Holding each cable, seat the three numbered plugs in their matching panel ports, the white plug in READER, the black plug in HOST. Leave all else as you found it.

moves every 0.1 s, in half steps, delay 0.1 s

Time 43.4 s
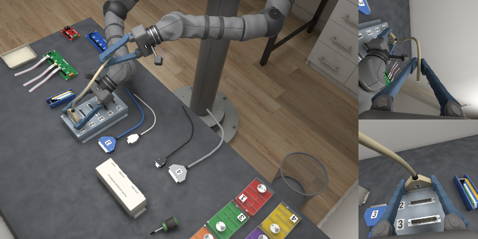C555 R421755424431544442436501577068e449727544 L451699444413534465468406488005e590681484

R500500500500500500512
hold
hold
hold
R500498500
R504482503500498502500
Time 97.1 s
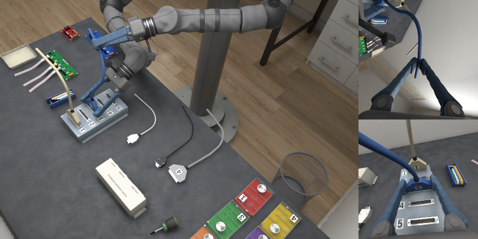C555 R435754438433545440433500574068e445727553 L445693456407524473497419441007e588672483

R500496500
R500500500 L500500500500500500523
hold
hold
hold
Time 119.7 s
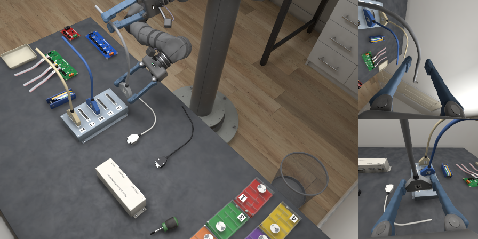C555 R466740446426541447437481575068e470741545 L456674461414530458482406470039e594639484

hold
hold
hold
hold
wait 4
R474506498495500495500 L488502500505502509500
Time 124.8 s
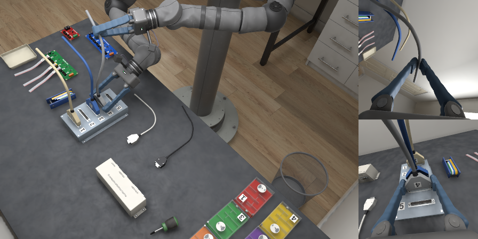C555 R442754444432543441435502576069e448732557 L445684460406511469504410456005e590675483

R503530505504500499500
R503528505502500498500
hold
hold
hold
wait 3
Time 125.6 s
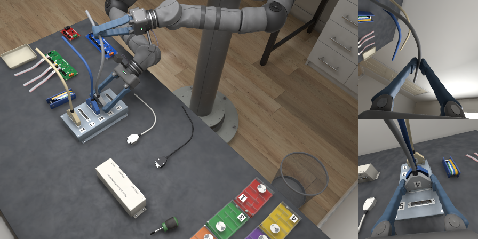C555 R442755444432542440435501576068e449732557 L445684460406511469504410456005e590675483

hold
R504520503502500498500 L498500498
R502512500500500502500 L498498498
R502510500497500504500 L498496498
R502510500495500505500 L500494500
R502510502495500505500 L500496500
R502510502495500507500
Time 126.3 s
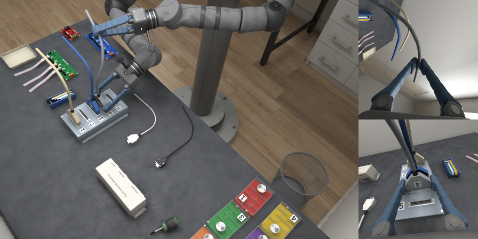C555 R443754444431539439435502576068e449732557 L445683460406511469504410456005e590674483

R502510502495500505500
R502510502493502505500
R502510502493502505500
R502510502493502507500
R502510502493502507500
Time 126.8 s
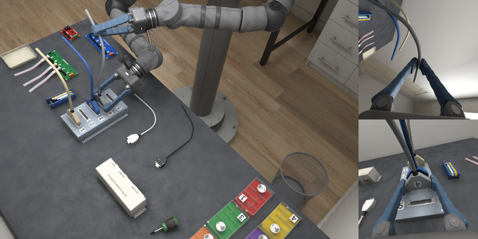C555 R443754444428531438435502576068e449733558 L445683460406511469504410456005e590674483

R502510502493502505500
hold
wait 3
R502506500500500500500
R502502500
hold
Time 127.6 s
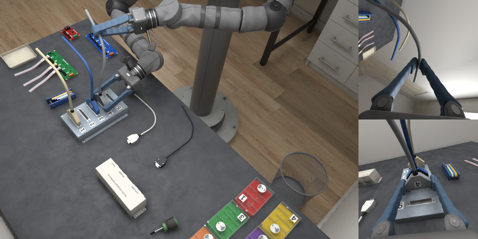C555 R443754445427526437435502576068e450733559 L445683460406511469504410456005e590674483

R500502500500500500511
hold
hold
hold
R500496500502500498500
R502488500505500497500
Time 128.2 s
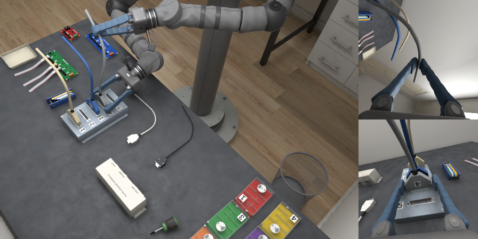C555 R443754445427526437435502576080e450733559 L445683460406511469504410456005e590674483

R504478501509498493500
R504472503512498490500
R504468503514498488500
R504470503514498488500
R504472503512496490500
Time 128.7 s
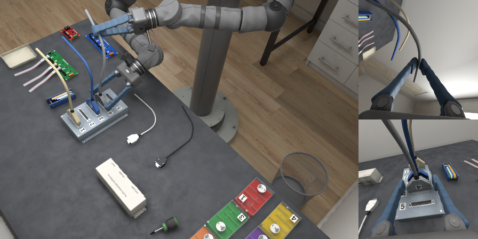C555 R443750445429534438434501575080e449732558 L445683460406511469504410456005e590674483

R504480503509498493500
hold
R502496500502500498500
R500500500500500500460
R498500500500500500460
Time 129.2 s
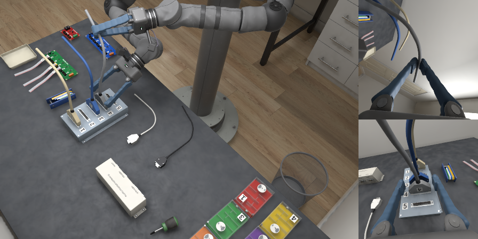C555 R444746445432541439433500574080e448731557 L445683460406511469504410456005e590674483

R498500500500500500460
hold
R500500500
R500500500500500500460
R502506500500500500460
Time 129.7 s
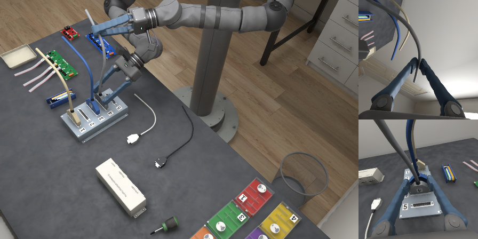C555 R444745445432540439433500575048e448731557 L445683460406511469504410456005e590674483

R502510500500500498490
R502510500502500498490
R502510500502500498490
R502510500502500498490
hold
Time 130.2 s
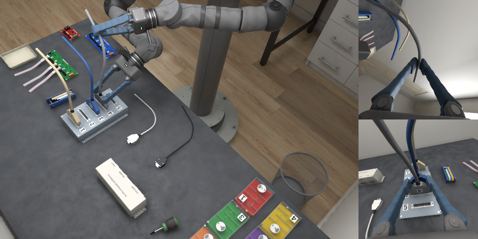C555 R444745445432540439433500575044e448731557 L445683460406511469504410456005e590674483

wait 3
R502518500502498498500
R502526500505498497500
R502534502
R504542503507498495500
R504550503509498493500
R504556503 L498502498
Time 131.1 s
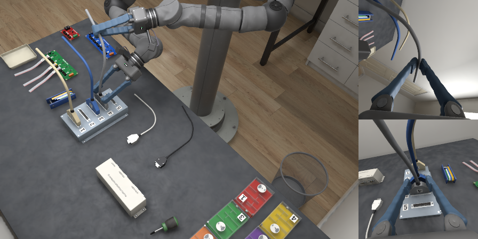C555 R444745445432540439433500575044e448731557 L445683460406511469504410456005e590674483

R504552503509498493500
hold
R506552503
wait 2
R506552503511498494538
hold
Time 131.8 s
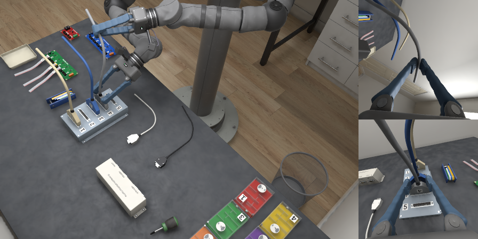C555 R444746445432541439433501574044e448731557 L445683460406511469504410456005e590674483

hold
hold
hold
hold
hold
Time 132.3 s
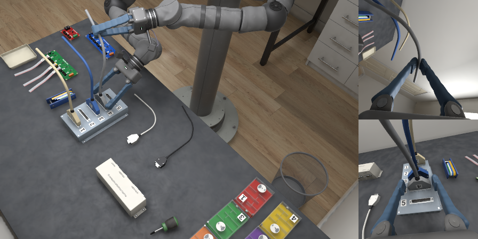C555 R445752446434546440432500574081e448732558 L445683460406511469504410456005e590674483

hold
R498502498498500502500
R495502495495500505500
R493506495493500507500
R491506493493500507500
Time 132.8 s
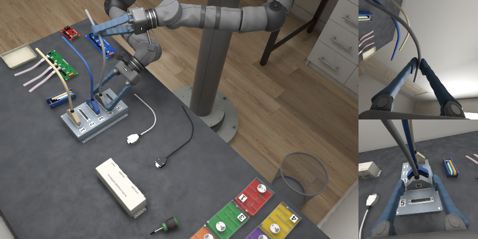C555 R444753445433544440433499574082e448732558 L445683460406511469504410456005e590674483

R493506495493500507500
hold
hold
hold
R500500500500500500460
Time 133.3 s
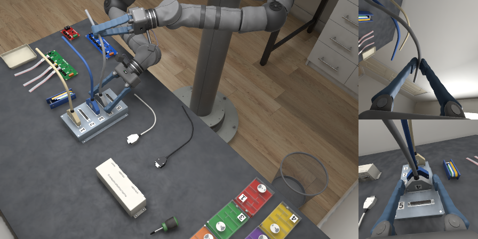C555 R443754444432539438433500574082e448731558 L445683460406511469504410456005e590674483

R500500500500500500460
R500500500500500500460
R500500500500500500460
R500500500500500500490
R500500500500500500490
R500500500500500500490
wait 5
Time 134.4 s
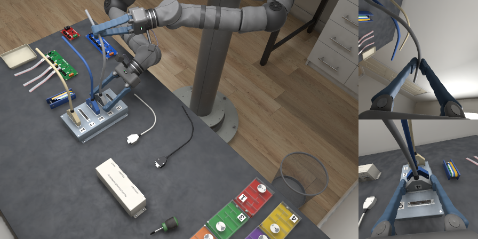C555 R443754444432539438433499574068e448732558 L445683460406511469504410456005e590674483

R500496500
R500492500
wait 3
R500496500
R500500500 L500500500500500500524
hold
L500500500
hold
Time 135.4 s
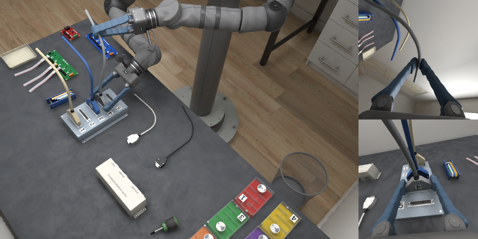C555 R443754444432539438433499574068e448732558 L445683460406511469504410456005e590674483

hold
hold
R500500500500500500526
hold
hold
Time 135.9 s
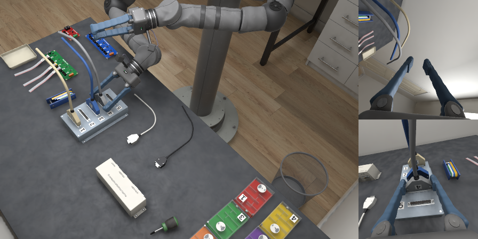C555 R443754444432539438433499574069e448732558 L445683460406511469504410456029e590674483

hold
hold
hold
R506500503 L504498503
R521492519 L521494507
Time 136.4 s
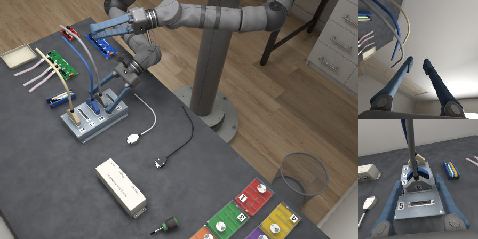C555 R443753444432539438433499574095e448732558 L445683460406511469504410456029e590674483

R539480534 L542488514
R548474544 L560482519e558486476
R545474539 L564480520
R528484526 L556484518
L544488515
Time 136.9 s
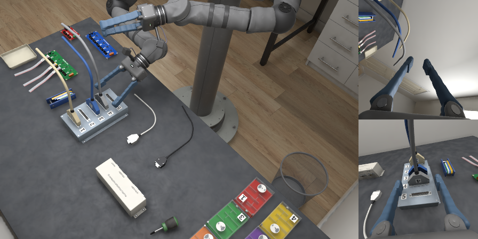C555 R450750450432539438433499574095e450734561 L453681463406511468504410456029e598673480

L527492510
L514496504
hold
hold
hold
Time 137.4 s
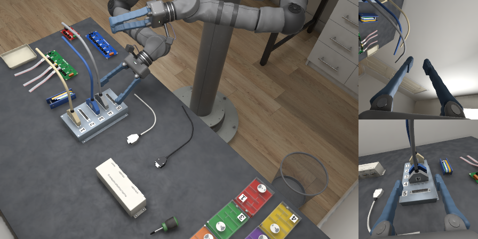C555 R451749452432539438433499574095e451735562 L459679465406511468504410456029e603672478

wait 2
L526518492492496497500
L555538482487492494500
L585560470479488493500
L598568464477484491506
L605574461475484490500e585552497
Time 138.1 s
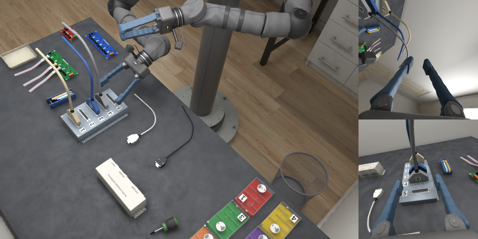C555 R451749452432539438433499574095e451735562 L468685462408511463503407464029e610675477

R504496503 L609576462473482488500e587548501
R513476518e499500504 L611578462473482488500e588546505
R527454534502498498500 L609578462473482488500
R546430545505498495500 L609576462476482486500
R560418543507498493460 L609576460476482486500
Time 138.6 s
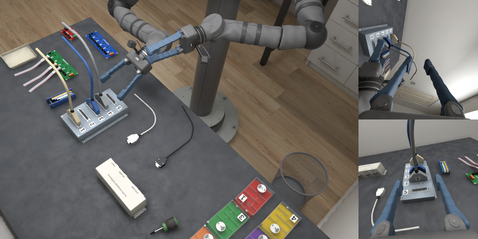C555 R454744455432540438432499573095e451735563 L491701454414511450498402482035e628686477

R577424515509498491460 L611576462476484484500e582538520
R586444482510498489460 L611578462476484484500e580534522
R580476439509498491500 L611576460476482482500e577530526
R568508411507498491500 L611578462476482482500e573532527
R552534394505498493465 L611578462476482482500e570530531
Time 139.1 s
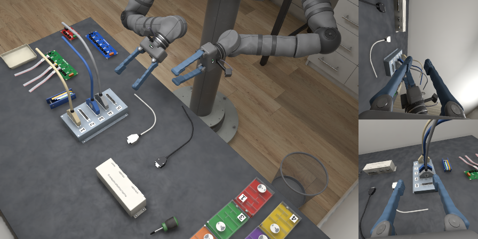C555 R469733454436548440431499572071e466742554 L514717446422510438488401498035e645694481

R541548387505498495500 L609578462478482483500e566528532
R531558385505498495500 L605574463480484483500e560524531
R525560386 L596566466482484483500e552520528
R520560394503498496500 L581556472484486485500
R516556403501496496500 L564542479488490488500
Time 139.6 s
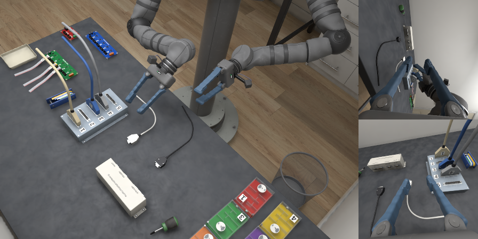C555 R477743431438553442431499572048e474739536 L536732438431510428475404511035e659699488

R512548421501496496500 L538528487493494493500
R507536440
R504524462
hold
hold
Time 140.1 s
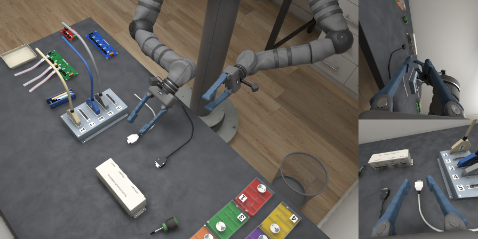C555 R479751417440554441430499571048e478733526 L542737436434509425471405514035e663701490

hold
R500500500500500498500 L500500500
hold
hold
hold
hold
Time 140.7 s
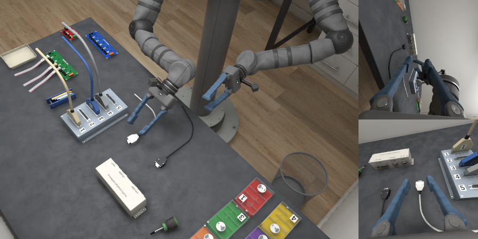C555 R480752416440555441430500571048e477733525 L542737436434509425471405514035e663701490

R493516493
R486532488
R482542483
R484540485
R489538490
R495536495
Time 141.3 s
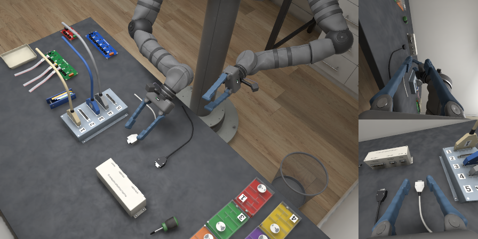C555 R477757414440555441430500571048e477732525 L542737436435509425471405514035e663701490

R496534497
R498530500
R500522500
hold
hold
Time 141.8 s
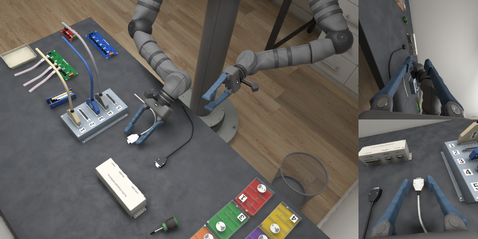C555 R476764413440555441430500571048e476732525 L542737436434509425471405514035e663701490

R500502500500500500460
R500500500500500500460
R500500500500500500460
R500500500500500500460
R500500500500500500468
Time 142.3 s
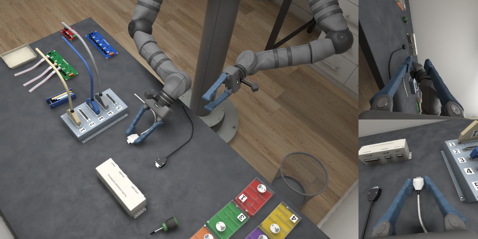C555 R477764413440555441430500571031e477732525 L542737436434509425471405514035e663701490

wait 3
R503468494
R506436485
R513410466500498500500
R520404448 L496502499
R527404425500494500500 L475518502
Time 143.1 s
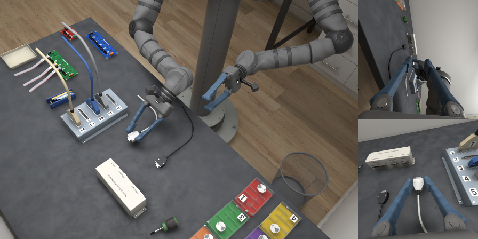C555 R478754410441554441429500571031e477731523 L542737436434509425471405514035e663701490

R533410412500492500500 L449536505
R536418406500490500500 L420550510e418544492
R534426410500492500500 L401554512e398548493
R530438424498492500500 L389550514e387546495
R523452441 L383542515e383544501
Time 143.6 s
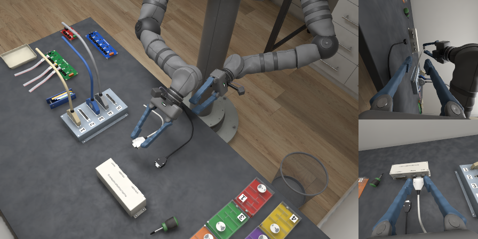C555 R485737392443555439426499568031e485718508 L529745437434509425471405514035e652708489

R513470464 L376528516e380536502
L376516516e380526506
R503496494500498500500 L381502515e386516505
L393492514e398506507
L411484511
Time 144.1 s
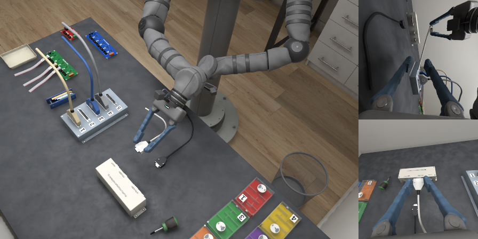C555 R487732386445554437425500566031e489711502 L503749440434509425471405514035e627715490

L432482508
L459488504
hold
L494498501
hold
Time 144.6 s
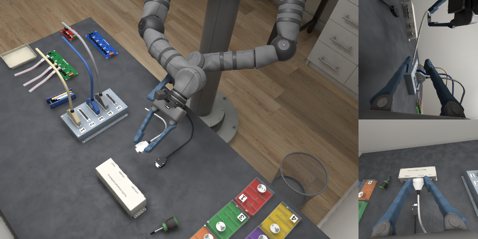C555 R487732386445554437425500566031e489711502 L493747441435509425471405514035e615715491

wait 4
L502500500
hold
hold
hold
L492508485
L486516470
L480520459
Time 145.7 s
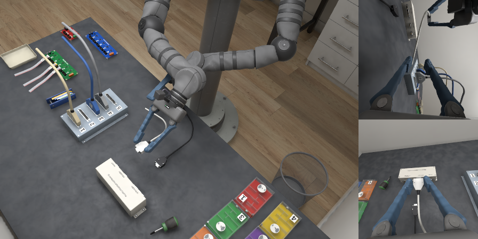C555 R487732386445554437425500566031e489711502 L492747441434509425471405514035e614715491

L480520461
L486514472
L492508485
hold
L500502498500500500464
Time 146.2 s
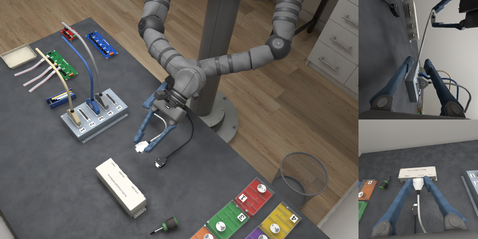C555 R487732386445554437425500566031e489711502 L489750434434509425471405514035e609714491

hold
hold
hold
hold
hold
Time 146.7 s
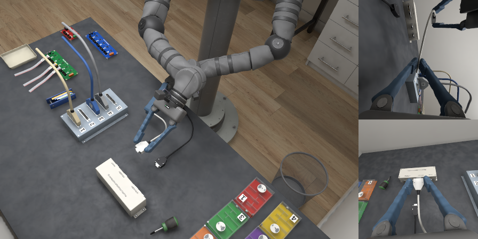C555 R487732386445554437425500566031e489711502 L489751434434509425471405514001e609714492

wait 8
R493524493 L507502497500512498500
R488546488 L515504492503524496500e537464469
R482566485500498500500 L524508487503534496500e552452461
R482570483 L526508486503538494500
R480572485 L528510486503540494500
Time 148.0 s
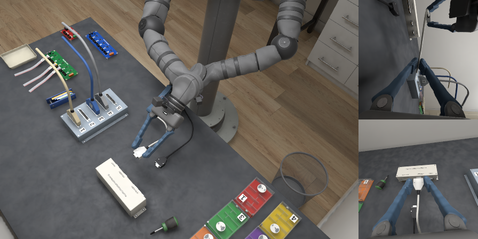C555 R485739384445554437425500566031e489711502 L491751433426510434472406517001e614710488

R480572483 L528510486505540495500
R482572483 L528510488505540495500
R482568483 L528510488503538494500
R484558485 L526510490503532494500
R484544487 L519510493503526494500
